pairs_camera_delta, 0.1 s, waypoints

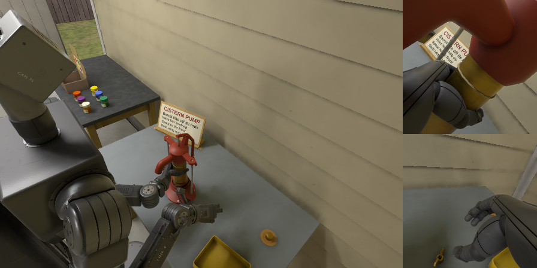R 29 291 832, 8 29 95, 100 -4 -7, 44, tips 13 11 105, 20 67 106, 5 68 105, -8 34 56, -18 33 50. L -71 141 931, 91 -14 40, 39 62 -68, 32, tips 12 -18 103, 16 -68 106, 2 -58 105, -11 -64 102, -25 -79 90. Base. Camera 893, 4 -75 -66

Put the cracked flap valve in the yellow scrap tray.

R: position x=-1 y=+0 z=-1 rotation rx=+0.0 ry=-0.5 rz=-0.7 thumb thumb_x=+0 thumb_y=+0 thumb_z=+0 index index_x=+0 index_y=+0 index_z=-1 middle middle_x=+0 middle_y=+1 middle_z=+0 ring ring_x=+0 ring_y=+0 ring_z=+0 little little_x=+1 little_y=+0 little_z=-1 | L: position x=+0 y=-30 z=-27 rotation rx=-0.4 ry=+0.0 rz=+0.1 grip=-15 thumb thumb_x=+5 thumb_y=-40 thumb_z=-18 index index_x=+0 index_y=+14 index_z=-1 middle middle_x=+2 middle_y=+14 middle_z=-6 ring ring_x=+1 ring_y=+6 ring_z=-1 little little_x=+2 little_y=+3 little_z=+1 | base forward=+0 left=+0 turn_left=+0.0
